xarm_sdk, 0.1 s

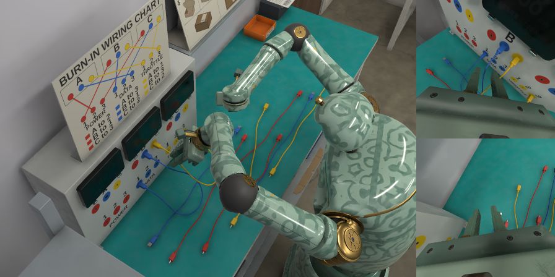R 551 -252 196, 23 -63 -74, -94 -34 0, 25. L 640 76 219, 63 21 -74, 32 -95 0, 25. Base. Camera 279 825 1369, 19 -59 -78, -95 -32 0
right.set_servo_cartesian([551.0, -251.7, 195.9, 179.7, -42.0, -69.7])
right.set_gripper_position(191)
left.set_servo_cartesian([639.9, 76.1, 219.5, 179.8, -41.9, 18.8])
left.set_gripper_position(191)
base.move(0.0, 0.0, 0.0)

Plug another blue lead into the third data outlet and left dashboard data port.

right.set_servo_cartesian([541.9, -277.9, 194.1, 179.7, -42.1, -77.5])
left.set_servo_cartesian([640.4, 93.3, 211.9, 180.1, -41.9, 28.4])
